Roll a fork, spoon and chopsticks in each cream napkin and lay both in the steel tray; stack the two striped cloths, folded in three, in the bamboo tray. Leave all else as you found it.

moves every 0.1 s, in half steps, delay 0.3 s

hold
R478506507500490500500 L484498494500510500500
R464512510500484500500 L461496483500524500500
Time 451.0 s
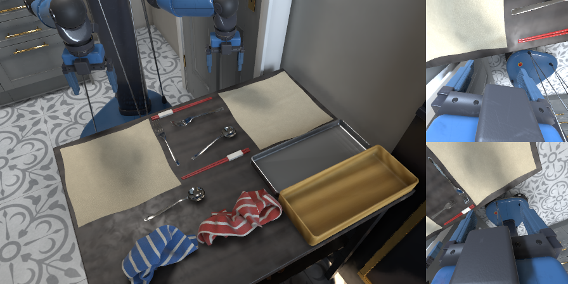C550 R421654427500600500400500492094e376619489 L512679485500600500400500491094e455637539

R475508507 L462496485500522500500
L481498494500510500500
L496500499
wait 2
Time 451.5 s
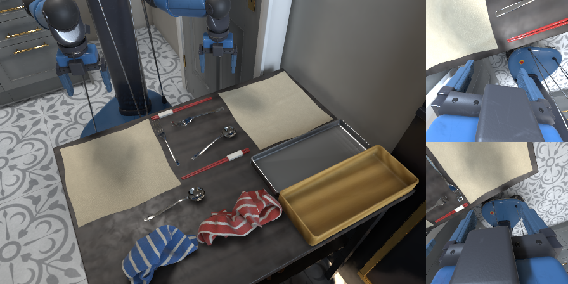C550 R416655429500600500401500485094e373622491 L506679483500600500400500504094e454638540

hold
hold
hold
hold
B502502503
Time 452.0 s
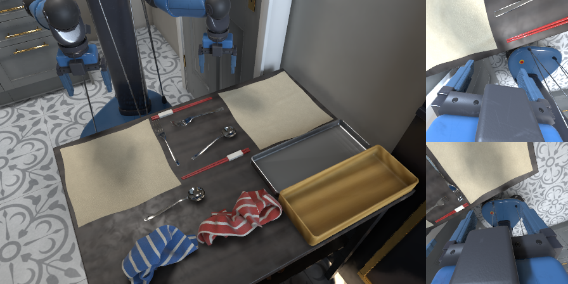C550 R416655429500600500401500485094e373622491 L506679483500600500400500504094e454638540

B509508510
B517515520
B524521528
B528526533
B530528535
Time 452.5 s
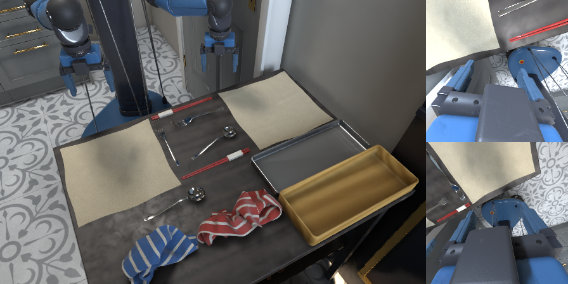C550 R420655428500600500402500483094e375622490 L509678483501600500400501502094e455638540

B529527534
B526523531
B520517524
B512510515
hold
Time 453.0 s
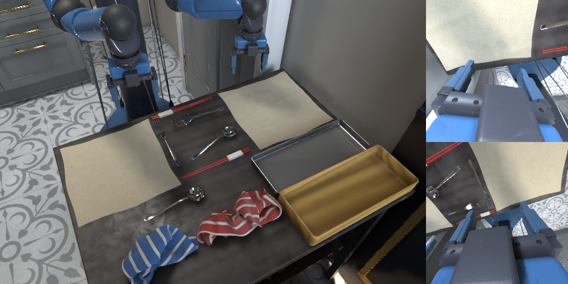C550 R454656417500600500404500470094e399622474 L535679484500600500401500490094e472638534

B500500501
B500500501
B502502502
B503503503
B504504504
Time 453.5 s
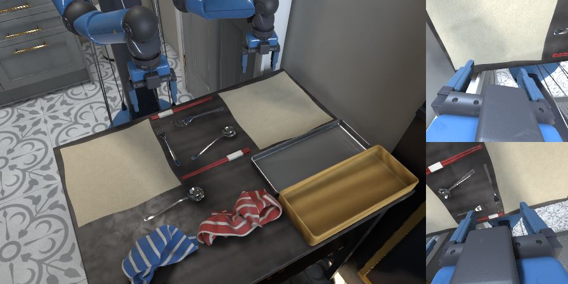C550 R462655416500600500406500467094e409622469 L541679485500600500401500486094e479638532

B504504505
B505504505
R497498502 B505504505
B505504506
B506505507
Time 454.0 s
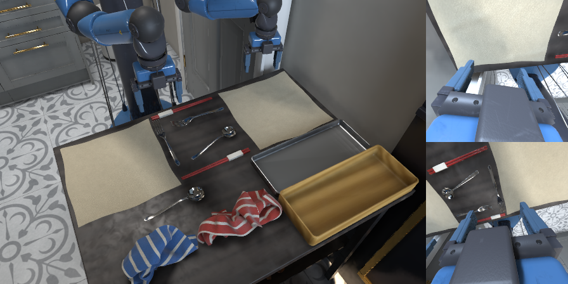C550 R467655415500600500406500465094e412622468 L544679486500600500401500484094e481638532

B507506508
B507506508
B507506508
B507507509
B507507509
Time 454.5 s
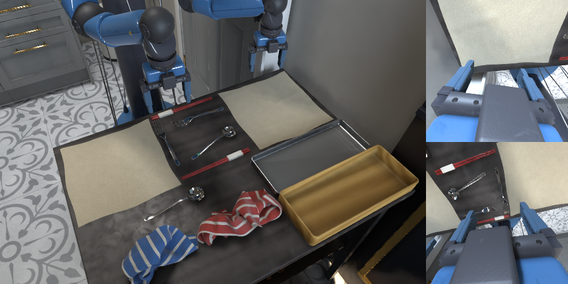C550 R472655414500600500407500463094e417622465 L548679487500600500402500482094e484638531

B508507509
B508507509
B508507510
B508507510
B508507509
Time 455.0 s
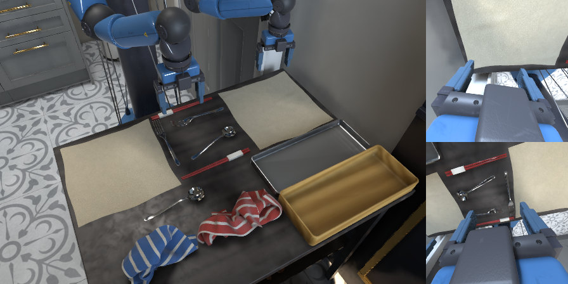C550 R482655413500600500408500460094e424622463 L555679488500600500402500478094e489638531

B508506509
B508506509
B507506509
B507506508
B507506507
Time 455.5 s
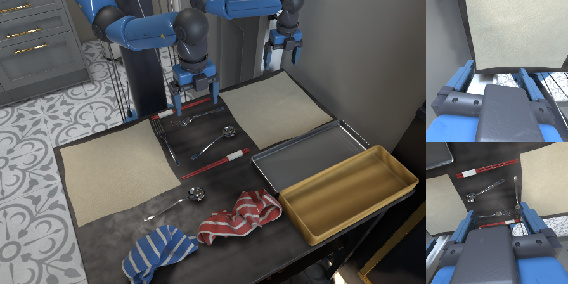C550 R491655412500600500410500457094e432622460 L561679490500600500403500475094e494638530

B506506507
B505505507
B505504506
B505504505
B504504505
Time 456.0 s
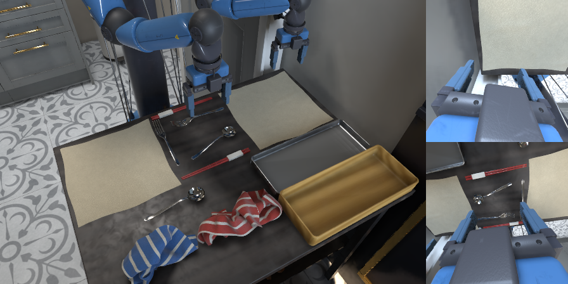C550 R499655412500600500411500454094e438622457 L568679492500600500404500472094e499638529

L500500500 B504503505
B503502504
B502502502
B501502501
hold
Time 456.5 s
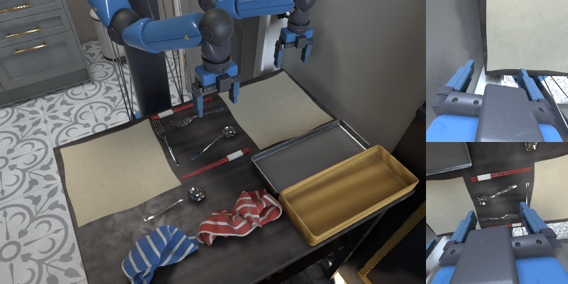C550 R504655411500600500412500452094e443622456 L571679493500600500405500470094e502638529

hold
hold
hold
hold
hold
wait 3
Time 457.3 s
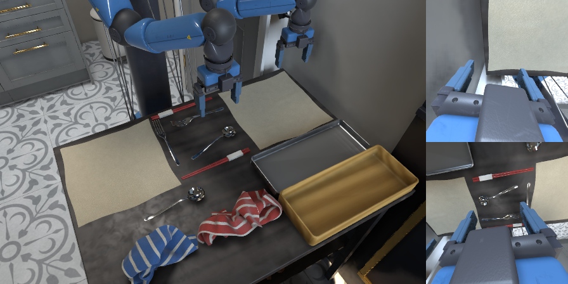C550 R505655412500600500412500452094e444622456 L572679493500600500405500470094e503638529

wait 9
E492499
E468497
E436494
E406491
E390490
E392490
E414492
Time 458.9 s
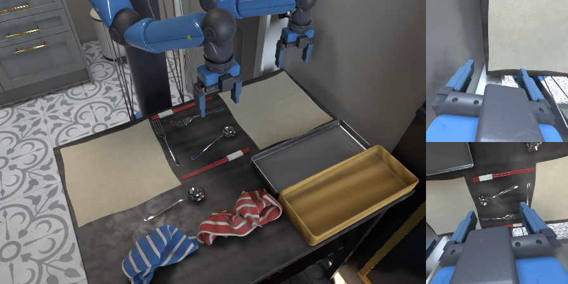C550 R505655412500600500412500452094e444622456 L572679493500600500405500470094e503638529

E448495
hold
hold
hold
hold
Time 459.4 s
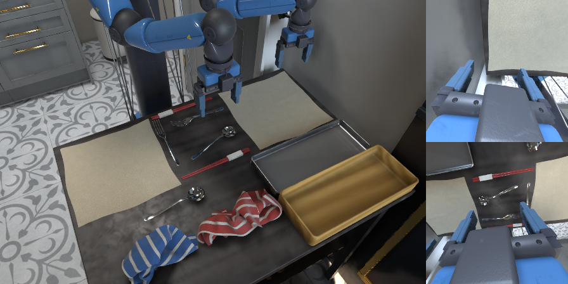C550 R505655412500600500412500452094e444622456 L572679493500600500405500470094e503638529

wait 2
R490514513500488500495
R479530526500474500490
R477536531500470500500
R477534531500470500486
R477534531500470500500
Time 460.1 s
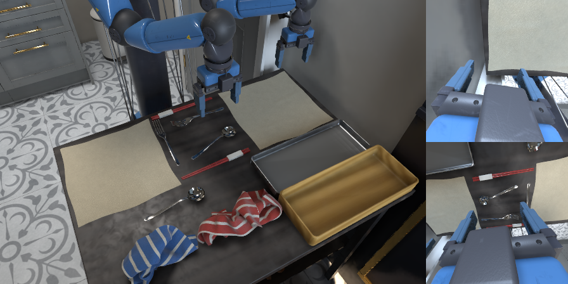C550 R505656413500600500414500449094e443623457 L572679493500600500405500470094e503638529

R478534529500470500495
R478534529500470500500
R478534529500470500495
R478534529500470500500
R477532531500470500496
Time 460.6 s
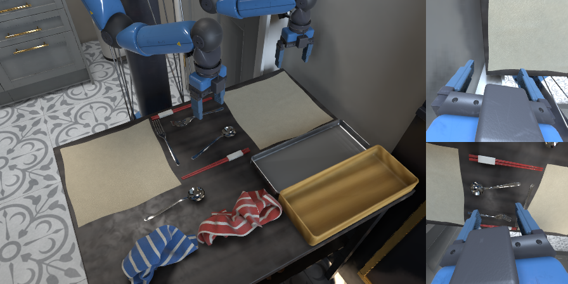C550 R498666421500600500432500426075e434629464 L572679493500600500405500470094e503638529

R476526533500468500500
R476522533500468500497
R473520534500468500500
R473518534500468500496
R475516535500468500500
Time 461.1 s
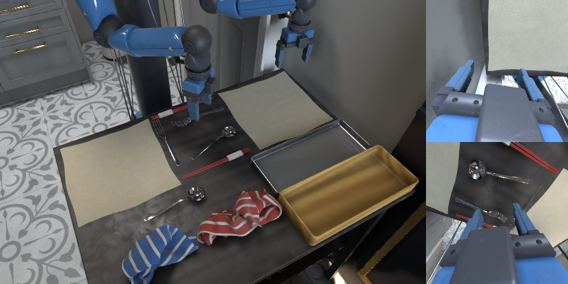C550 R492675429500600500457500410066e426633471 L572679493500600500405500470094e503638529

R475518535502468501496
R473518534502468501500
R473518534500468500496
R473518534500468500500
R474516532500468500497
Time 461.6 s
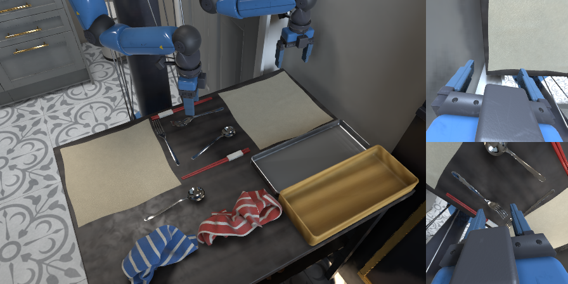C550 R485680439500600500487500401055e416636477 L572679493500600500405500470094e503638529

R475516535500468500500
R475518535500468500496
R474520532500470500500
R478522529500472500500
R483528523500478500500
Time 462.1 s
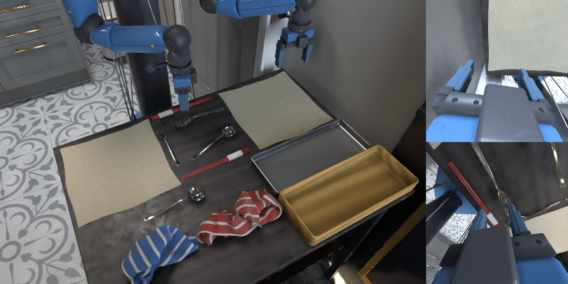C550 R478685448500600500518500402048e407637483 L572679493500600500405500470094e503638529

R487532518500482500500
R489532515500486500500
R493530510500490500500
R495522506500494500500
R496510503
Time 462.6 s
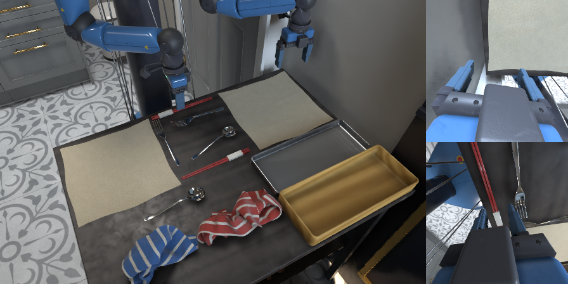C550 R472692455500600500541500409044e399638487 L572679493500600500405500470094e503638529

R499504502502498501500
hold
R500500500500500500500
hold
R500500500500500500490
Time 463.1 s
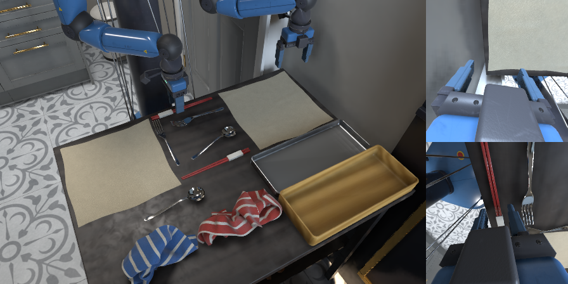C550 R471697457500600500546500411044e397637487 L572679493500600500405500470094e503638529

R500504500
R500508500
R500510500
R500510500
R500508500
R500504500
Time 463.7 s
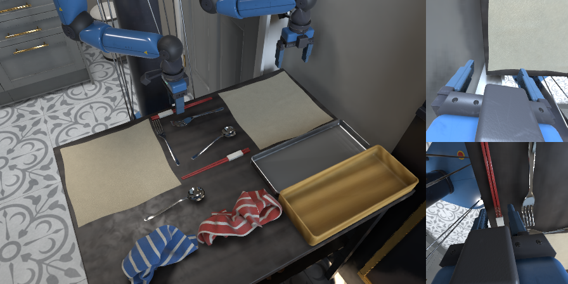C550 R471698457500600500546500411044e397637487 L572679493500600500405500470094e503638529

R500502500
R500502500
R500504500
hold
R500502500
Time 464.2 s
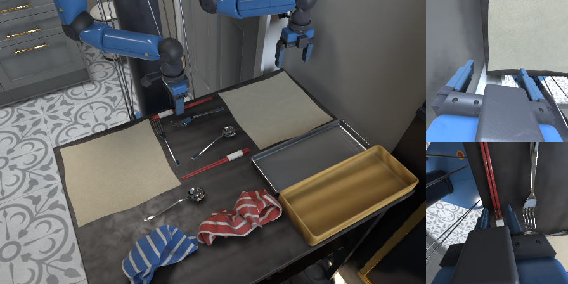C550 R471700457500600500546500411034e397637487 L572679493500600500405500470094e503638529

R500502500
R500504500
hold
R499506502
hold
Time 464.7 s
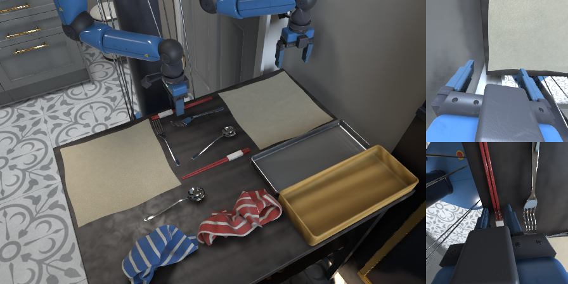C550 R471701457500600500546500411034e398637487 L572679493500600500405500470094e503638529

R500500500
hold
hold
hold
hold
hold
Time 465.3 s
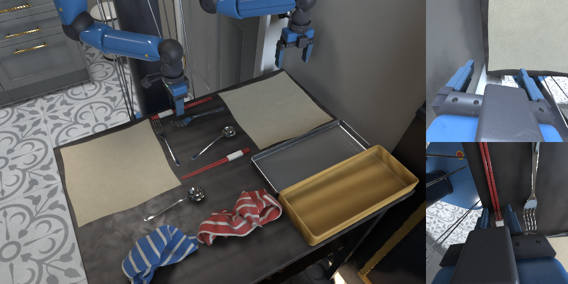C550 R471701457500600500546500411034e398637487 L572679493500600500405500470094e503638529

R499498502
R499498502500500500497
hold
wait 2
R500500500500500500497
hold
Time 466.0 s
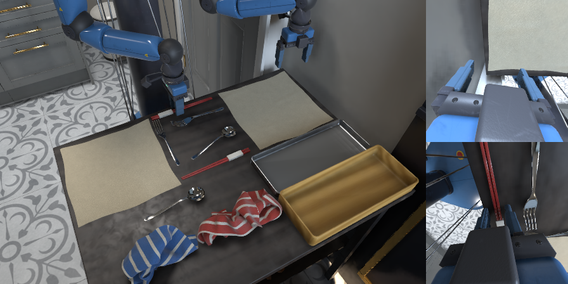C550 R471701457500600500546500411034e397637487 L572679493500600500405500470094e503638529

R500498500500500500497
hold
R500500500500500500497
hold
R500500500500500500497
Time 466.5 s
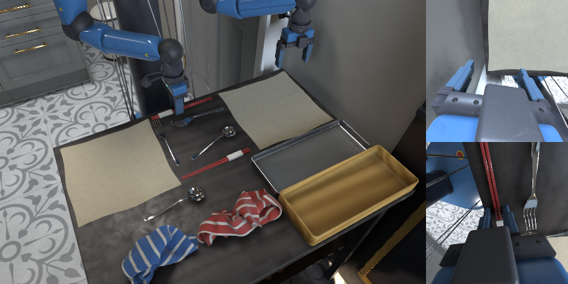C550 R471701457500600500546500411026e397637487 L572679493500600500405500470094e503638529

hold
R500500500500500500497
hold
R500498500500500500497
hold
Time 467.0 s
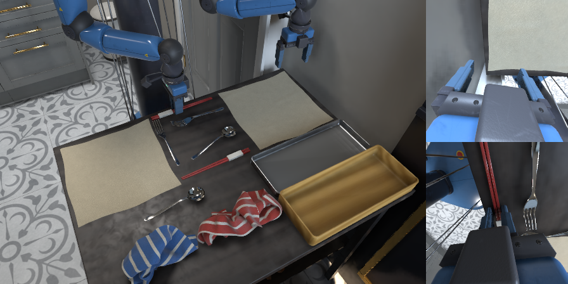C550 R471701457500600500546500411017e397637487 L572679493500600500405500470094e503638529

R500500500500500500497
hold
R500500500500500500497
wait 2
R498480499500502500500
R495458497500506500500
R492454494500508500500
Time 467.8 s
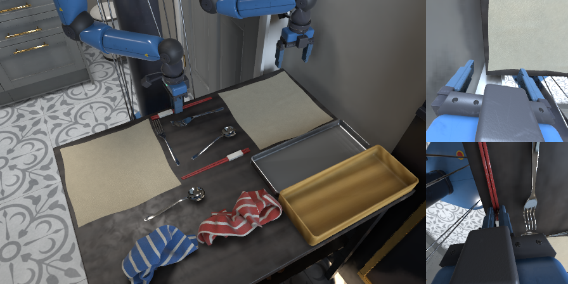C550 R471701457500600500546500411012e397637487 L572679493500600500405500470094e503638529

R489460490500512500500
R482474481500518500500
R476486471500526500500
R469494463500532500500
R466498460500534500500
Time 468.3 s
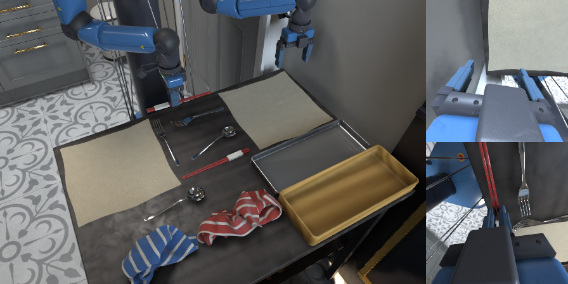C550 R469691455500600500539500408012e396637488 L572679493500600500405500470094e503638529

R466500460498534499500
R466502460498534499500
R466502460500534500500
R466500460499534502500
R466500460499534502500
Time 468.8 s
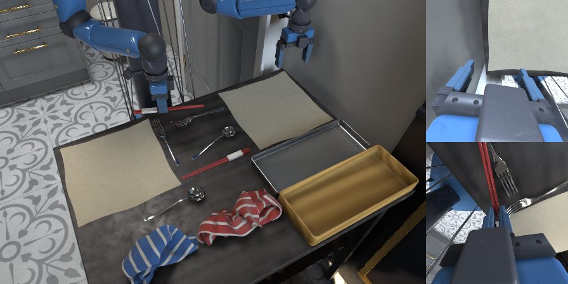C550 R460690445501600500509500400012e395637490 L572679493500600500405500470094e503638529

R466500460500534500500
R466500460500532500500
R466500460499532502500
R466502460499534502500
R466502460500534500500
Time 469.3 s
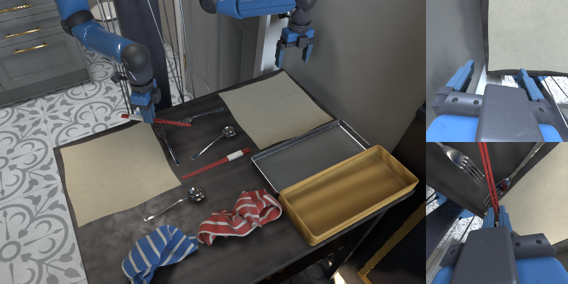C550 R451690434501600500477500403012e396637492 L572679493500600500405500470094e503638529

R466500460500534500500
R466500460500534500500
R464500459499534502500
R464500459499534502500
R466500460500534500500
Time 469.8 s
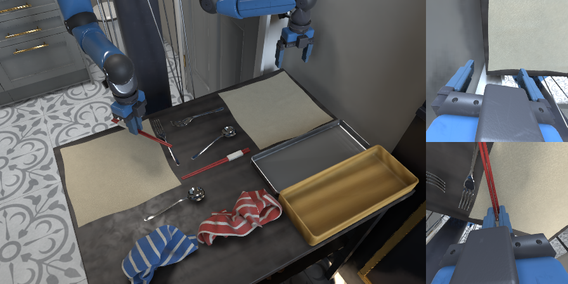C550 R441691422501600500447501415012e399637490 L572679493500600500405500470094e503638529

R468500461498534499500
R465500462499534502500
R465500462499534502500
R469502463500530500500
R473506468500526500500
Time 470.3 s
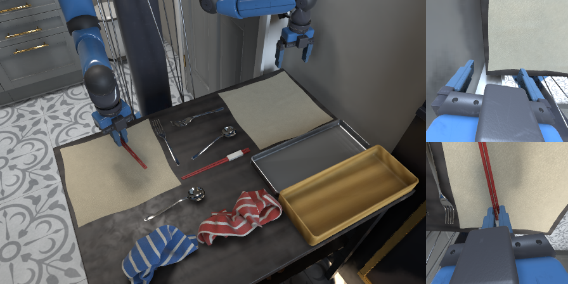C550 R432691411501600500422501437012e402638486 L572679493500600500405500470094e503638529

R481512478500518500500
R490520489500510500500
R498524495
R500526500
R500524500
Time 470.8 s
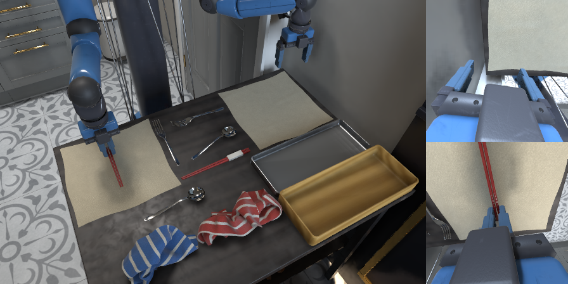C550 R425693403501600500410501457012e403637480 L572679493500600500405500470094e503638529

R500522500
R500514500
R499508502
hold
hold
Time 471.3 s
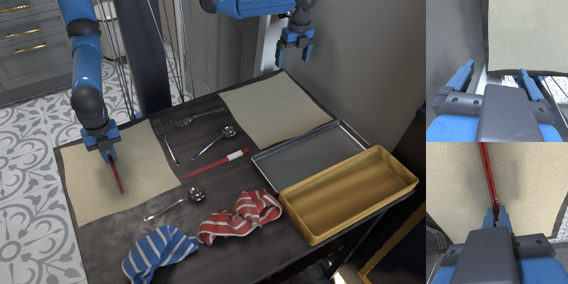C550 R424700403501600500409501458012e404637480 L572679493500600500405500470094e503638529

hold
R500498500500502500518
hold
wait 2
R500500500
hold
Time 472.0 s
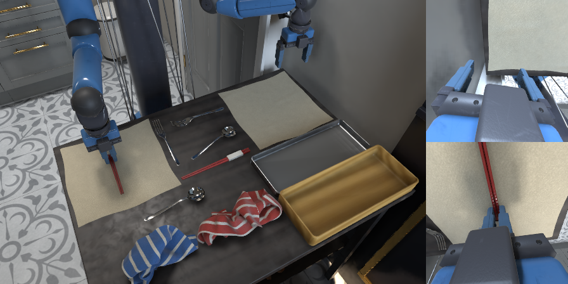C550 R424700403501600500409501459012e404637480 L572679493500600500405500470094e503638529

hold
hold
R501478498
R501458498
R505456498500496500500
R509462495499492502500
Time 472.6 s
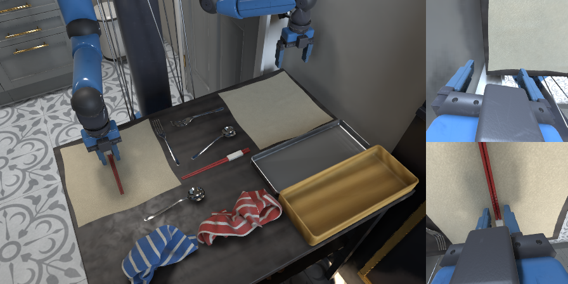C550 R424700403501600500409501459030e404637480 L572679493500600500405500470094e503638529

R519474487499484502500
R530486479500476500500
R536494475498470499500
R539498472497466501500
R539500472497464501500
